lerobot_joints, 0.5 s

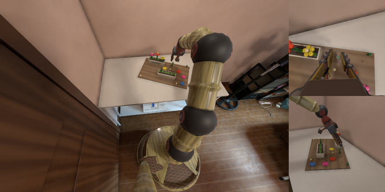R joints 19 21 20 80 1 29 -2, 767 -251 106, 47 -15 -87, -31 -95 0, 26. Torso joints 14. Camera 45 176 730, 50 -9 -86, -18 -98 0
{"j1.pos": 19.1, "j2.pos": 21.4, "j3.pos": 20.5, "j4.pos": 79.6, "j5.pos": 1.4, "j6.pos": 28.8, "j7.pos": -2.4, "grip.pos": 20, "t1.pos": 14.2}

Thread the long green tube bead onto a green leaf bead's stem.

{"j1.pos": 19.2, "j2.pos": 21.9, "j3.pos": 21.2, "j4.pos": 79.8, "j5.pos": 1.5, "j6.pos": 27.1, "j7.pos": -2.0, "grip.pos": 20, "t1.pos": 14.3}
